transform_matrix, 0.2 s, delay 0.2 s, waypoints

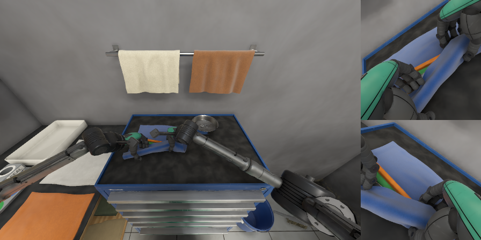R 485 51 127, 2 21 -98, 98 18 5, 35, tips 16 22 124, 21 73 126, 4 71 125, -12 65 121, -28 67 110. L 440 168 136, 2 -21 -98, -98 18 -6, 50, tips 15 -14 124, 21 -79 125, 4 -79 125, -12 -80 122, -28 -82 109. Base. Head 0 36. Camera 100 0 578, 79 0 -61, 0 -100 0
right matrix: -0.189 0.982 0.015 0.485 0.961 0.181 0.207 0.051 0.201 0.054 -0.978 0.127; gripper: 0.035; thumb: 0.016 0.022 0.124; index: 0.021 0.073 0.126; middle: 0.004 0.071 0.125; ring: -0.012 0.065 0.121; little: -0.028 0.067 0.110
left matrix: -0.188 -0.982 0.018 0.440 -0.962 0.180 -0.205 0.168 0.198 -0.056 -0.979 0.136; gripper: 0.050; thumb: 0.015 -0.014 0.124; index: 0.021 -0.079 0.125; middle: 0.004 -0.079 0.125; ring: -0.012 -0.080 0.122; little: -0.028 -0.082 0.109
base: 0.000 0.000 0.000
head: -0.001 0.629

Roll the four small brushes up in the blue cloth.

right matrix: -0.190 0.982 0.015 0.486 0.961 0.183 0.208 0.051 0.201 0.054 -0.978 0.127; gripper: 0.032; thumb: 0.015 0.023 0.124; index: 0.021 0.070 0.126; middle: 0.004 0.071 0.126; ring: -0.012 0.065 0.122
left matrix: -0.189 -0.982 0.019 0.446 -0.962 0.181 -0.205 0.168 0.198 -0.057 -0.979 0.135; gripper: 0.051; thumb: 0.015 -0.015 0.124; index: 0.021 -0.081 0.126; middle: 0.004 -0.079 0.126; ring: -0.013 -0.081 0.121
head: -0.003 0.629
